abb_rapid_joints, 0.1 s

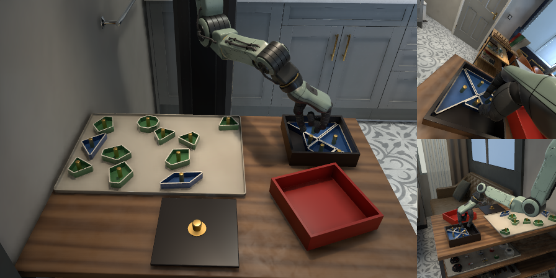R joints -36 14 90 31 -78 -52, 453 414 75, 1 6 -100, 4 100 6, 9, tips 19 36 149, 21 76 151, 8 52 86, -13 48 79. Torso joints 726. Camera 1348 238 707, -78 -12 -62, -15 99 0
MoveAbsJ [-35.7,13.9,89.5,31.4,-77.6,-51.7], vmax, fine, tool0;
g_MoveTo 8.8;
Set_thumb [19.1,36.1,149.0];
Set_index [20.7,76.2,150.7];
Set_middle [8.4,51.9,86.3];
Set_ring [-13.3,48.3,79.4];
Set_torso [726.1];

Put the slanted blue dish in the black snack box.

MoveAbsJ [-31.0,14.3,92.2,33.0,-82.8,-53.9], vmax, fine, tool0;
g_MoveTo 9.8;
Set_thumb [19.3,36.0,149.0];
Set_index [20.6,77.0,150.6];
Set_middle [8.3,51.7,88.4];
